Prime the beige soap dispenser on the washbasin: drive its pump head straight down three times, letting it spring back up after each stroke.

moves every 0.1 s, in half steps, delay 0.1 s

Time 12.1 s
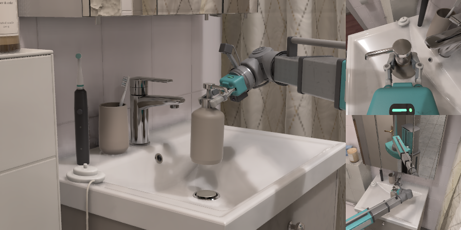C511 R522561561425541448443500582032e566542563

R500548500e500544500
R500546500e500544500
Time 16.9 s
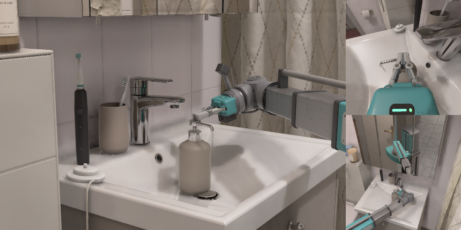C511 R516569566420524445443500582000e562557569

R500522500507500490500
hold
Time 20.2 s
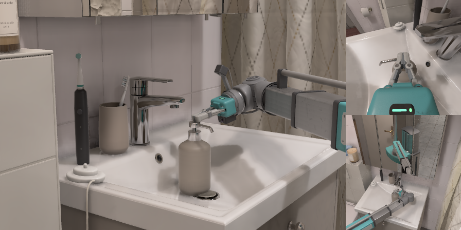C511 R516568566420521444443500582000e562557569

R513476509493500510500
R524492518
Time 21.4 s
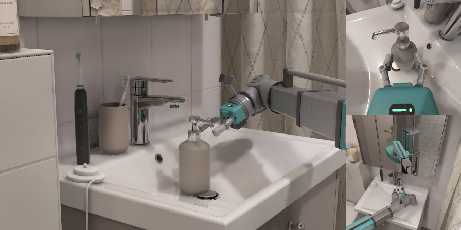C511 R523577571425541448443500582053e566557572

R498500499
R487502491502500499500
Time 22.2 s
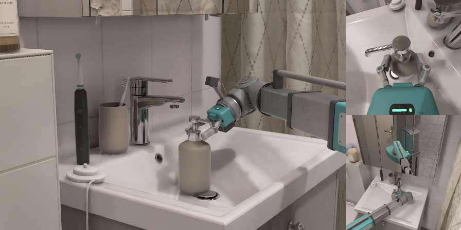C511 R514579565426543449443500582053e558557566

hold
hold
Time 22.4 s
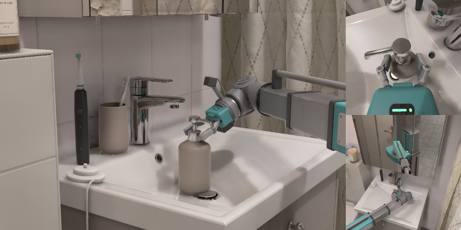C511 R514579565426543449443500582053e558557566

R500500500500500500460
R500500500500500500460
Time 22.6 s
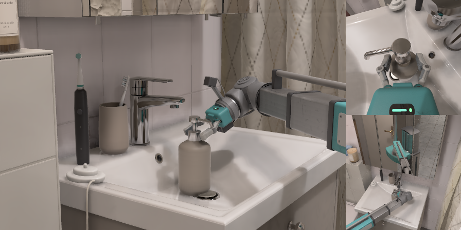C511 R514579565426543449443500582053e558557566

R500500500500500500460
R500500500500500500460
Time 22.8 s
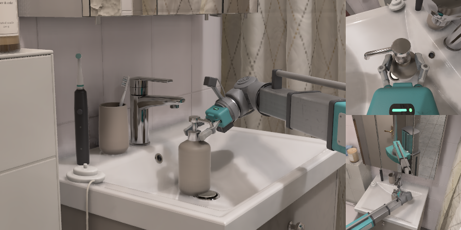C511 R514579565426543449443500582045e558557566

R500500500500500500460
R500500500500500500467
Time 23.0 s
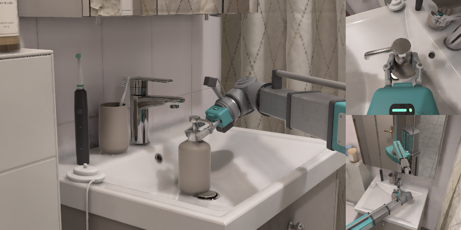C511 R514579565426543449443500582032e558557566

hold
hold
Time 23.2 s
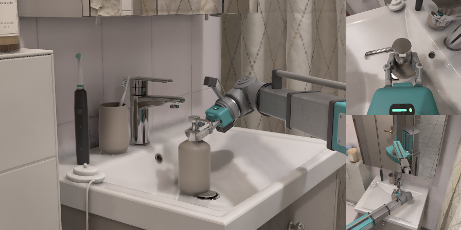C511 R514579565426543449443500582032e558557566

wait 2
R500496500499500502500
R504492499497500505500
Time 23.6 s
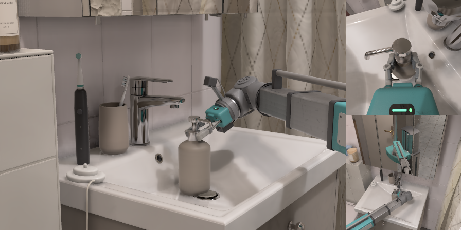C511 R514579565426543449443500582032e558557566

R511488495495500506500
R519490492497500505500
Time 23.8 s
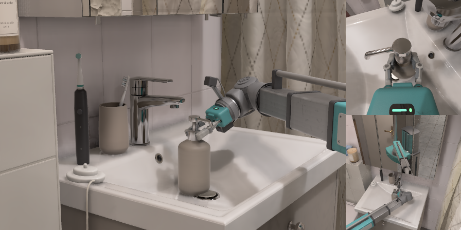C511 R514578564425541448443500582032e559557566

R526494490
R532494489
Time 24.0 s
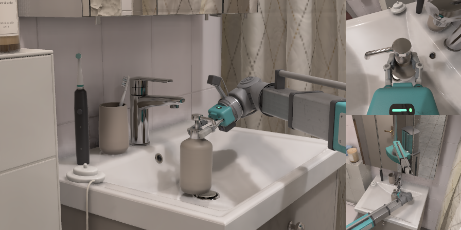C511 R516577564425540448443500582032e562557565

R530494489
R521498492
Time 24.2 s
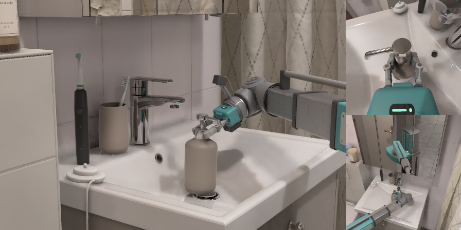C511 R520577562424540448443500582032e565557563

R511500495
R504498499
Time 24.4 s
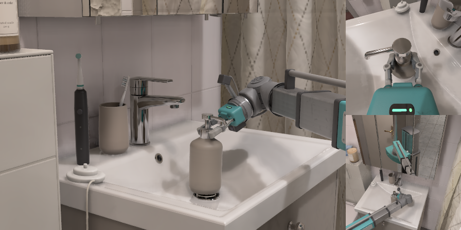C511 R522577562424540448443500582032e566557563

hold
hold
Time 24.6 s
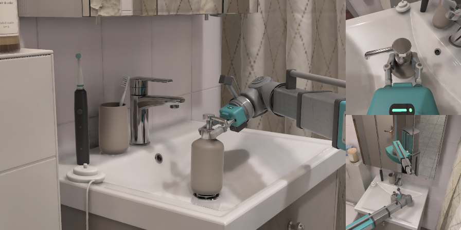C511 R522577561425540448443500582032e566557563

hold
R502490499
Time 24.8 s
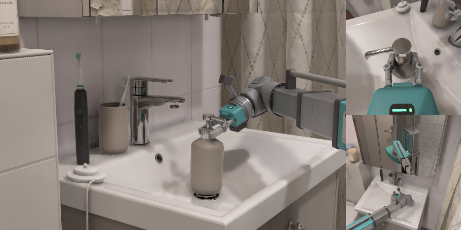C511 R522577561425540448443500582032e566557563

R502476499e502480501
R502460499e501464502
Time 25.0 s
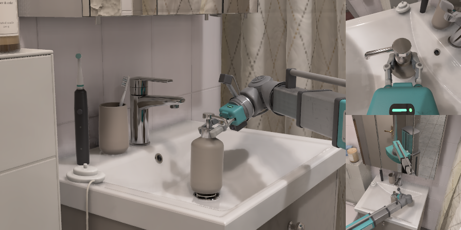C511 R522574561424540448443500582032e566555563

R500446500e501456502
R500438500e503454503
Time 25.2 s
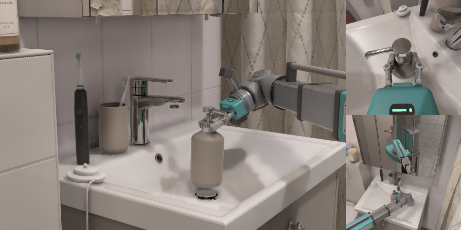C511 R522569561424539448443500582032e566550563

R502440499500500500500e503456503
R502444499e502456501
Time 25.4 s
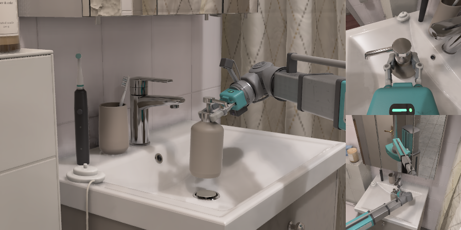C511 R522563561424538447443500582032e566545563

R500448500e500456500
R500448500e500456500
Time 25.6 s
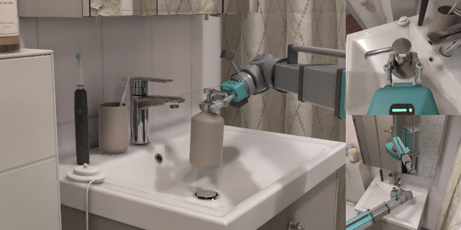C511 R522558561424538447443500582032e566540563

R500452500e500456500
R502466499e499462498
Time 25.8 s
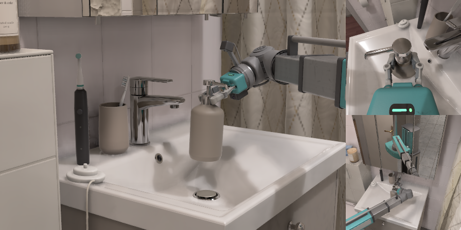C511 R522554562424538448443500582032e566535563

R502482499
hold
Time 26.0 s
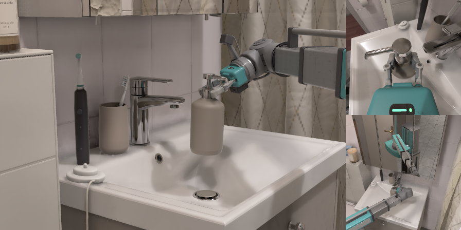C511 R522552561424540448443500582032e566533563

R500500500
hold
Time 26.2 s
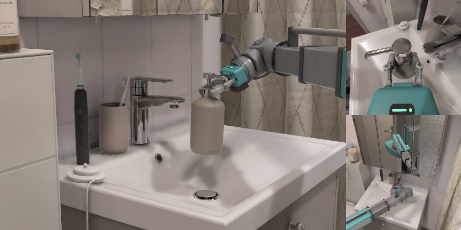C511 R522552561424539448443500582032e566533563

hold
R507498510500506500500
R515498523500514500500
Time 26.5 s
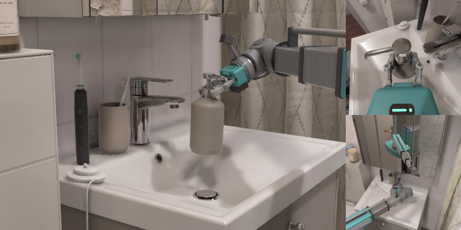C511 R522552562424539448444500583032e567533563

R523496537500522500500
R524496547500530500500
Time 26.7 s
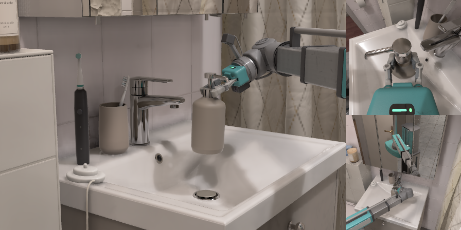C511 R524552565421540454449500586032e570532564

R520498555498534501500
R512498557498536501500
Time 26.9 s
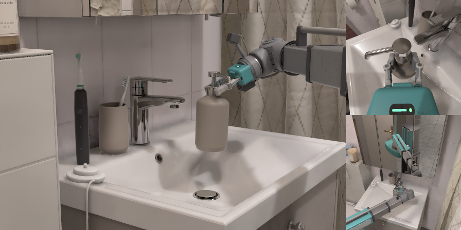C511 R527552571416540464460500592032e574532564

R504498557501536502500
R497498559501536502500
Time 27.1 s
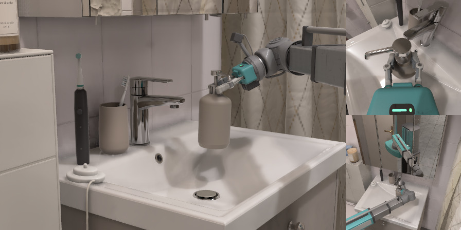C511 R528552577412540475473500596032e576532565

R487498562498536501500
R479498563498536501500
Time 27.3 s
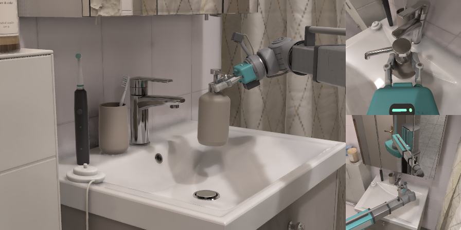C511 R527552584409540487486500599032e576532566

R469498563501536502500
R461498566501536502500
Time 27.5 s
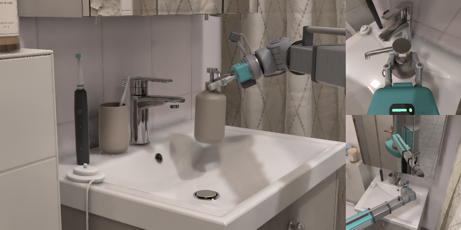C511 R525552589408540496496500600032e575532566

R449500567500536500500
R439500568500536500500
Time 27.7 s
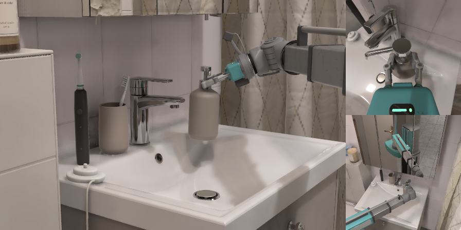C511 R520552598409540512513500599032e568532568

R436498565499532502500
R434498559499528502500
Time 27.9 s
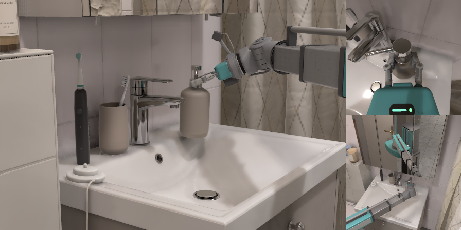C511 R513552606411540524526500597032e561532571

R443498546500520500500
R452498535500514500500
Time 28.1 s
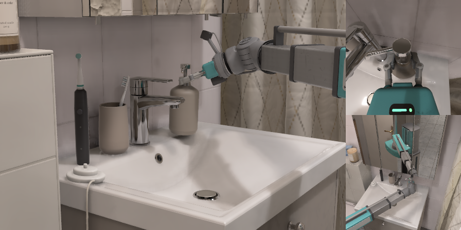C511 R506552612414540532535500594032e554532573

R465500523500508500500
R477502513499504498500
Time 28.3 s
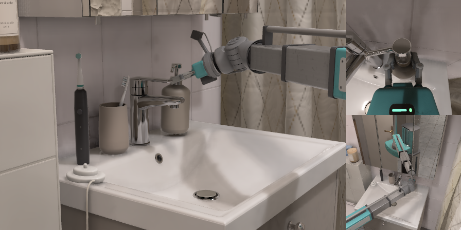C511 R501552616416540536539500592032e550532575

R488506508499502496500
R493508504498502494500
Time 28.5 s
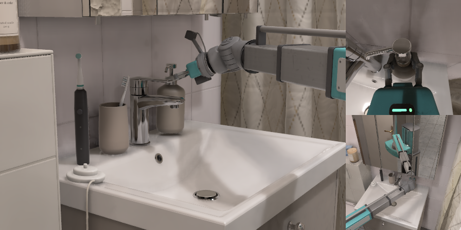C511 R499552617416541537540500592032e548532576

R496506501499500496500
hold
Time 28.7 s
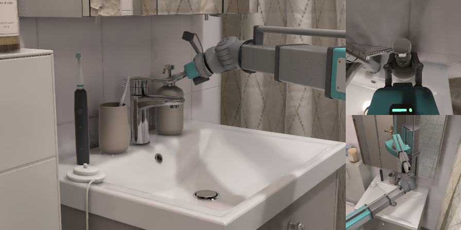C511 R498553618418543537541500591032e548532576

hold
R500500500500500500520
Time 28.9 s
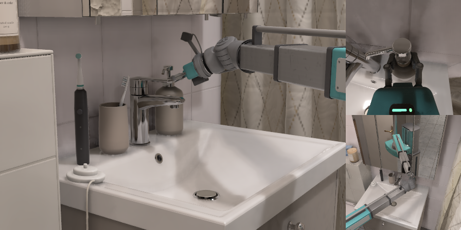C511 R498554618418544536540500591032e547532576

hold
hold
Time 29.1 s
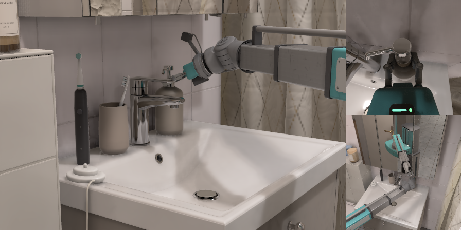C511 R498553618418544536540500591035e547532577

hold
hold
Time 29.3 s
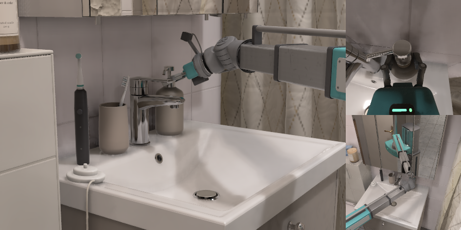C511 R498554618418544536540500591049e547532576

hold
R501500498
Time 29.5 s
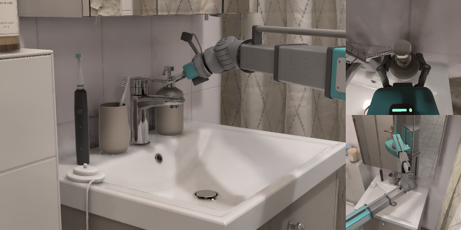C511 R498554618418544536540500591052e547532576

R513500494501500502500
R526498488
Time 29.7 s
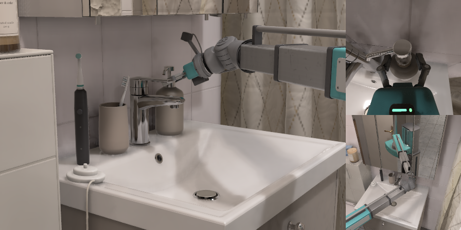C511 R499554617417543536540500591052e548532576

R542496479501500502500
R556494471501500502518
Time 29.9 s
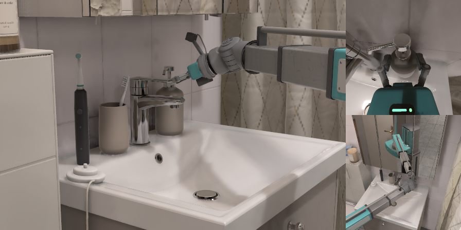C511 R503553615417542537540500591052e552533574

R569492465503500503500
R572492462503500503500
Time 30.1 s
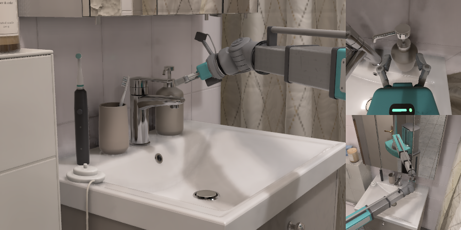C511 R511553611417541537540500591057e559533569

R570492461501500504500
R565492460502500506500
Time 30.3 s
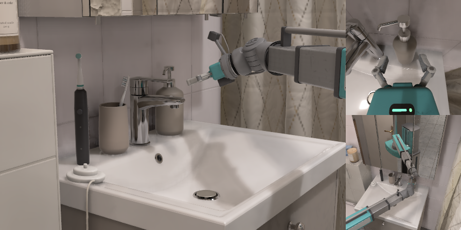C511 R517552608416540537541500591068e563533567

R549492469
R532494480501500502500
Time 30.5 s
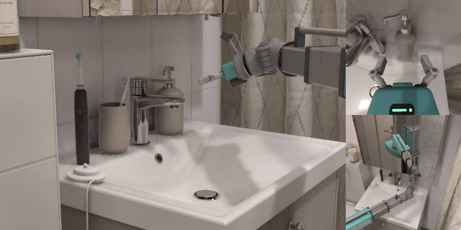C511 R524551603415537538540500591070e572533560

R514498492
hold
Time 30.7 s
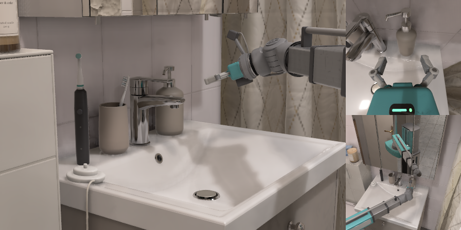C511 R526550602415537538541500591070e574532559

R500500500
hold
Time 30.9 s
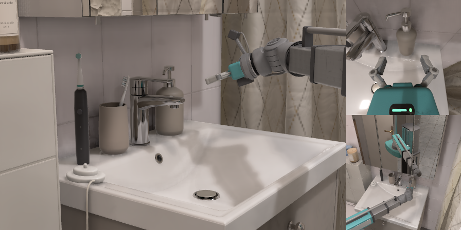C511 R526551602415537538541500591070e574532559

hold
hold
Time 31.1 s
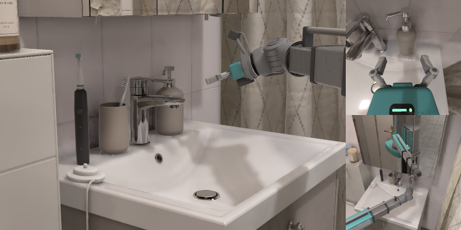C511 R526550602415537538541500591070e574532559

hold
hold
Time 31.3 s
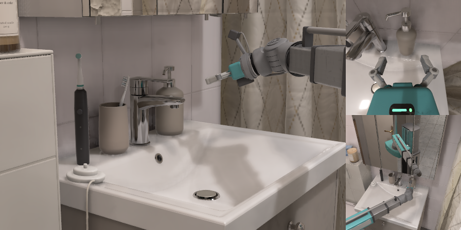C511 R526551602415537538541500591070e574532559

hold
hold
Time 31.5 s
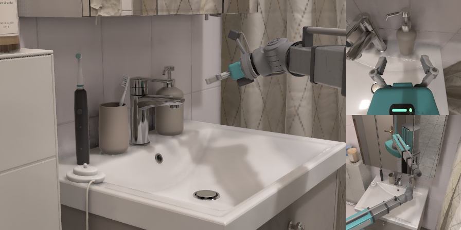C511 R526551602415537538541500591070e574532559

done
